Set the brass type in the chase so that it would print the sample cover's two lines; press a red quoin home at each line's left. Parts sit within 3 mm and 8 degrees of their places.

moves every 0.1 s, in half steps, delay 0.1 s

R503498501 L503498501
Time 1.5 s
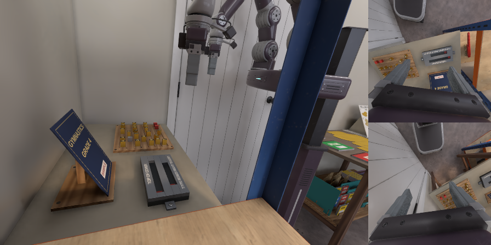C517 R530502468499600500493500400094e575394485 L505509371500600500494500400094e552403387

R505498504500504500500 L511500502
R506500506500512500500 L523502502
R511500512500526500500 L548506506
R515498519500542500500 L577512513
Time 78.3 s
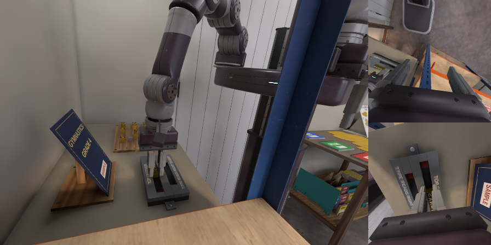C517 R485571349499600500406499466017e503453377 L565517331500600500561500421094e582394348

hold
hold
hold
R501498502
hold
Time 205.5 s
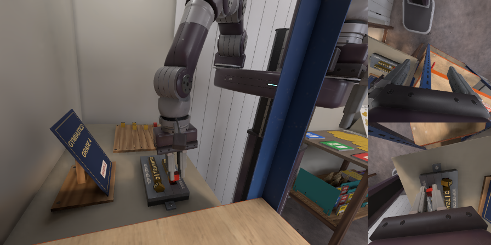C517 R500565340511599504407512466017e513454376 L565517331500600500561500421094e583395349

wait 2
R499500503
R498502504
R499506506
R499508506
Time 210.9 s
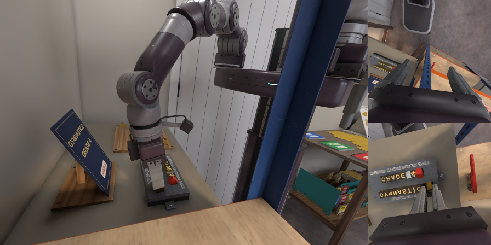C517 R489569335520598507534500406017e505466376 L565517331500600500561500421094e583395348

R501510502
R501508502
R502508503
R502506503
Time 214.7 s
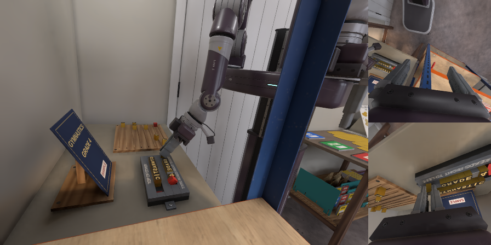C517 R487569374444582495508500400012e528456396 L565517331500600500561500421094e583395349

Re499500491
hold
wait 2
R502500503
R501500502500500500510
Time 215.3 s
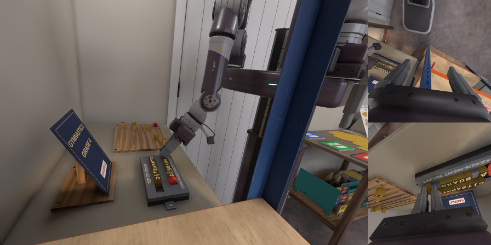C517 R487569374444582495508500400012e527456395 L565517331500600500561500421094e583395348

R501500502500500500509
R501498502
R502486503
R504474502
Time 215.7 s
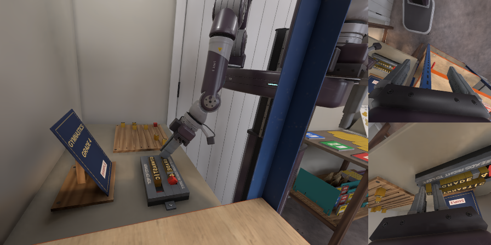C517 R487570374444582495508500400021e527456395 L565517331500600500561500421094e583395348

R507466503
R507462503500502500507
R506470501499508498500
R503480501497514495500
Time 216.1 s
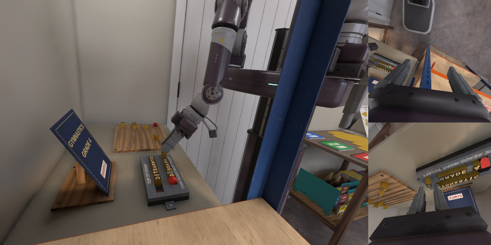C517 R488563374444583495508500400028e529449397 L565517331500600500561500421094e583395348

R500486500492528491500
R497492499489538488500
R499496498488544486500e486490493
R500496500487546485500
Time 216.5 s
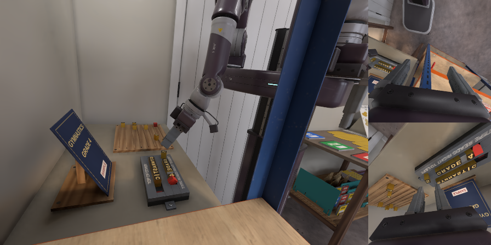C517 R488560374449586501488494401028e527445396 L565517331500600500561500421094e583395348

R500494500487546485500e482490495
R500496500487546485500
R501498497487546485500
R500498500487546485500
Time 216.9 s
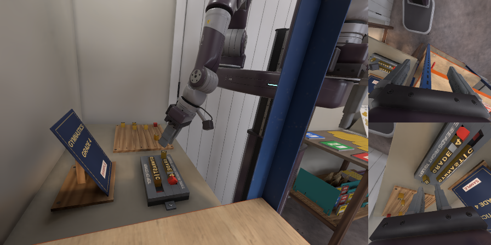C517 R488559373461592508454488412028e523443395 L565517331500600500561500421094e583395349

R500500500487546485500
R500502500487546485500
R500502500487546485500
R502502499487546485500
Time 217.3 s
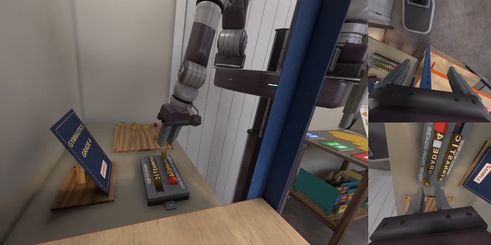C517 R488559373475596510425488435028e517441393 L565517331500600500561500421094e583395349

R502504499486548483500
R500506500486546483500
R500506500487544485500
R502504499488542486500
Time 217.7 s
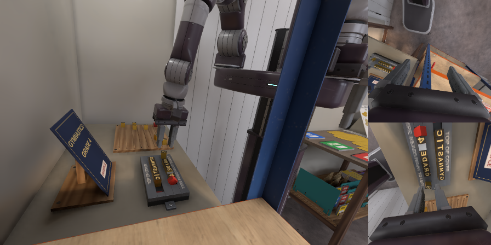C517 R488560372491599506406493467028e510440393 L565517331500600500561500421094e583395349

R503502501490530490500
R501502502494518494500
R500500500498510497500
hold
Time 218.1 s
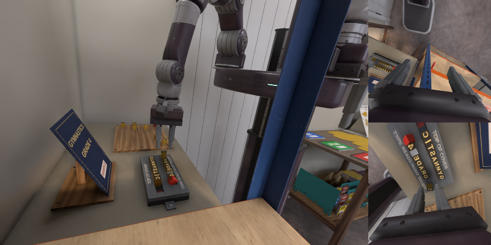C517 R488562372499600500400499490028e506441394 L565517331500600500561500421094e583395349

hold
hold
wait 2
R504498502
hold
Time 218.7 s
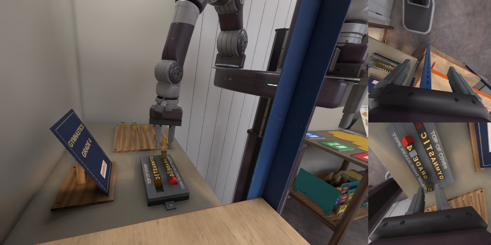C517 R487562372500600500400500492028e506441394 L565517331500600500561500421094e583395349

hold
hold
R499510503500502500500
R499522506498504501500
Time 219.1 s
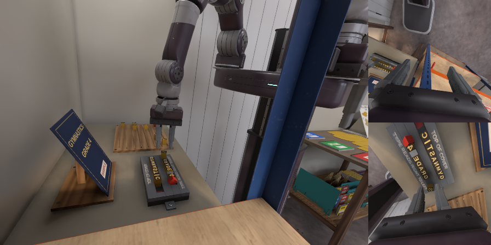C517 R488562372500600500400500492028e506441394 L565517331500600500561500421094e583395349

R501524504498504501500
R501522502
R501518502
R501514502
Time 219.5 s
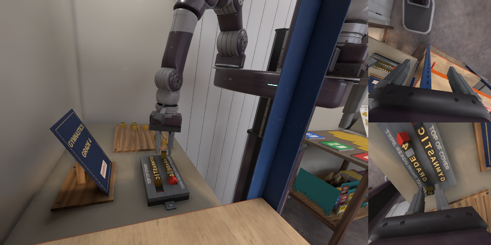C517 R487567372500600500400500494028e505445393 L565517331500600500561500421094e583395349

R501508502
hold
hold
R501498502500500500482
hold
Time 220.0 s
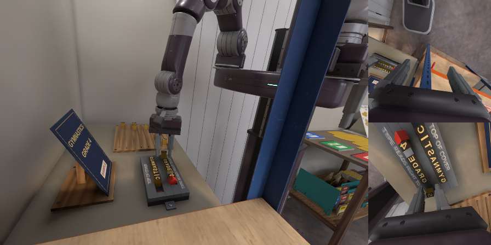C517 R487569372500600500400500494028e505447392 L565517331500600500561500421094e583395349

hold
hold
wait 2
R501492502
R501482502
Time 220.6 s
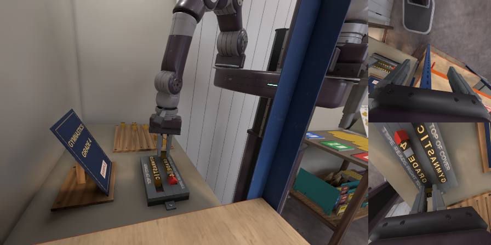C517 R487569372500600500400500494017e505447392 L565517331500600500561500421094e583395349

R503474501
R502470496502498499500
R502476477502494499500
R504486456502490496500
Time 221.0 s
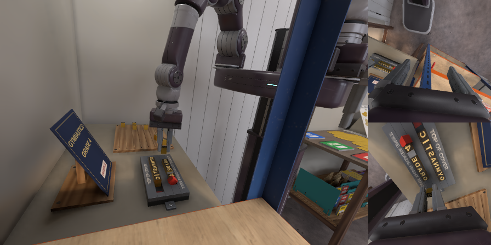C517 R488563371500600500400500493017e506443393 L565517331500600500561500421094e583395349

R506494423502482492500
R508498398502476489500
R511498391502476489500
R510500397500476490500
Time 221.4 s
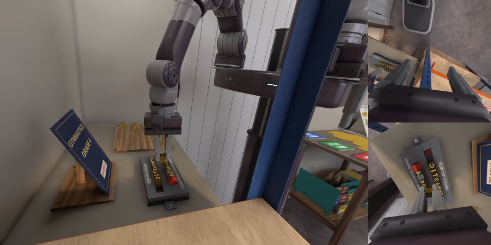C517 R489562353506600503402507479017e507447386 L565517331500600500561500421094e583395349

R508506420497480492500
R506510448497488495500
R502510474498494497500
R502508492
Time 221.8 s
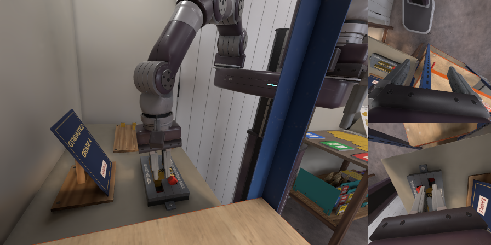C517 R490564337511599505406512467017e509458378 L565517331500600500561500421094e583395349

R501504502
hold
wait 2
R499500503
R499504503
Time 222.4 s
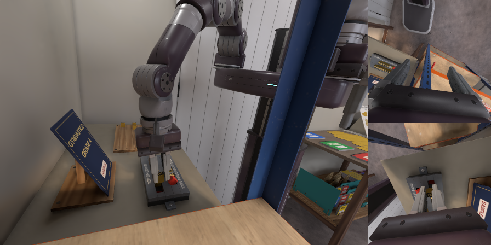C517 R490565337511599504407512467017e509460377 L565517331500600500561500421094e583395349

R499508503
R499510503
R499510503
R499508503
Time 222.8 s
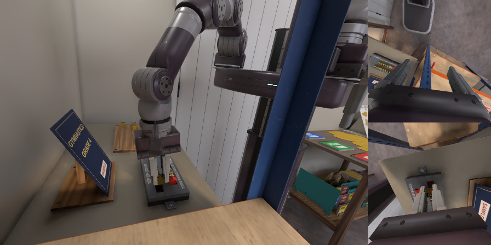C517 R490567337511599504407512467017e508461377 L565517331500600500561500421094e583395349

R501506502
R501506502
R499504503
R497502502
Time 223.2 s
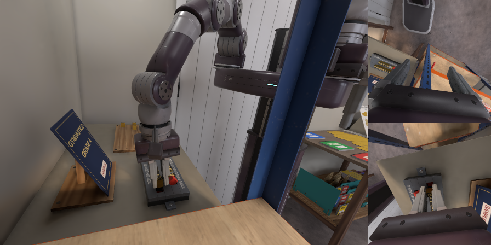C517 R490569337511599504407512467017e508463377 L565517331500600500561500421094e583395349

R496502501498500501500
R496504501498500504500
R497506502497500507500
R498504501496500512500
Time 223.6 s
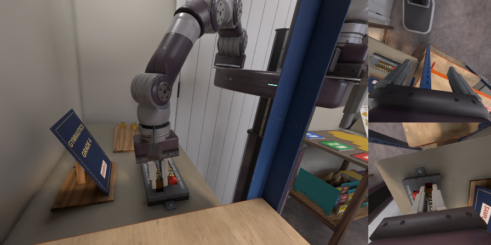C517 R489570337511599504406511467017e508464377 L565517331500600500561500421094e583395349

R499504503493500514500
R501504504495498513500
R501502504497498509500
R501502504
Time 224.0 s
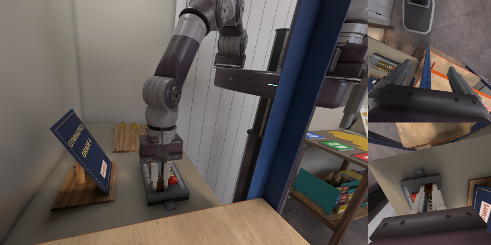C517 R489571337501600500406502466017e511462377 L565517331500600500561500421094e583395349

hold
hold
R499498503
hold
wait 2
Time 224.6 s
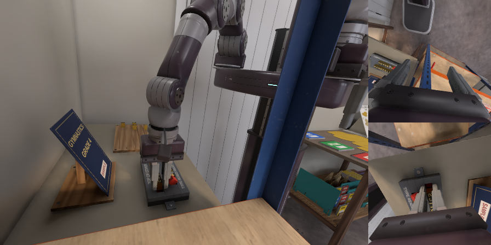C517 R489571337500600500406500466017e511461377 L565517331500600500561500421094e583395349

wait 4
R499498503500500500510
R499498503500500500505
hold
hold
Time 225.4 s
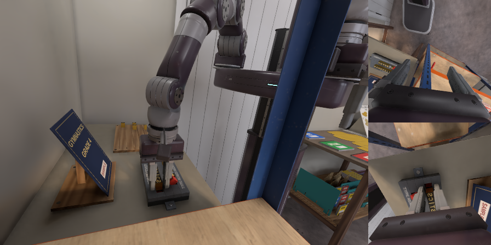C517 R489571337500600500406500466022e511461377 L565517331500600500561500421094e583395349

R502496503
R502488503
R499478503
R499466503500498500500
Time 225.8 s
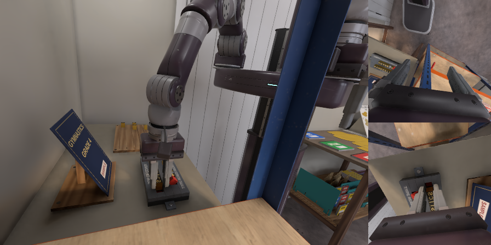C517 R489570337500600500406500466022e511460377 L565517331500600500561500421094e583395349

R502464503500492500497
R506476506500476500500
R508488509500460500500
R510494510500444500500
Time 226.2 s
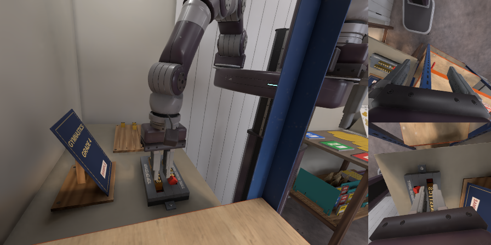C517 R490564338500600499411499454019e512454378 L565517331500600500561500421094e583395349

R512498511502432499500
R515498512502424499500
R516498513499422498500
R515498514499422498500
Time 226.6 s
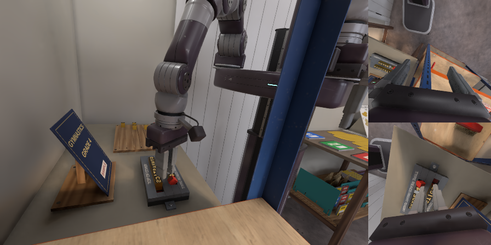C517 R493564340500600500447500415019e513452379 L565517331500600500561500421094e583395349

R513500513500424500500
R513498513500424500500
R513498513500428500500
R511500509500438500500
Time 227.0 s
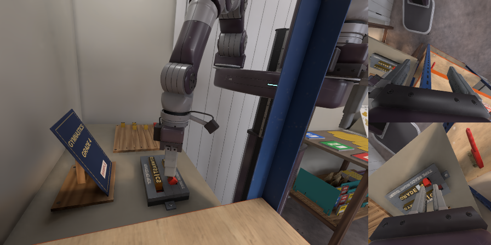C517 R496564342500600499502499400019e514451379 L565517331500600500561500421094e583395349

R510504510502452499500
R506506508502472499500
R503504505500486500500
R501502502
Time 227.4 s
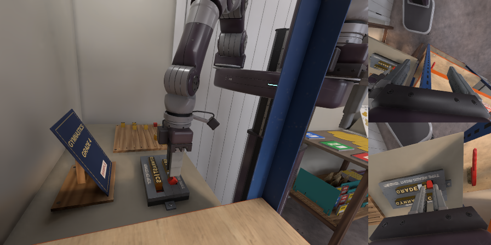C517 R497565344500600500533500405019e515450379 L565517331500600500561500421094e583395349

hold
hold
hold
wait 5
R498502501
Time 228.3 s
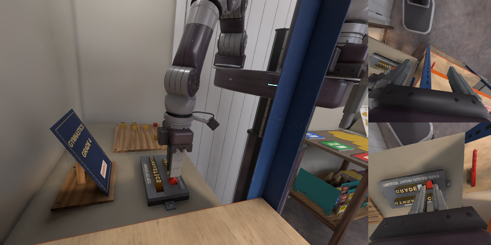C517 R497565344500600500534500406019e515451379 L565517331500600500561500421094e583395349

R498508501
R500510500
R501508502
R501508502
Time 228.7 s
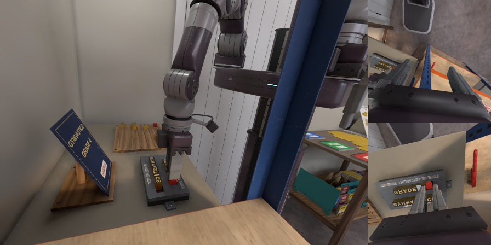C517 R497567343500600500534500406019e515452379 L565517331500600500561500421094e583395349

R501508502
R501506502
R499506503
R499504503
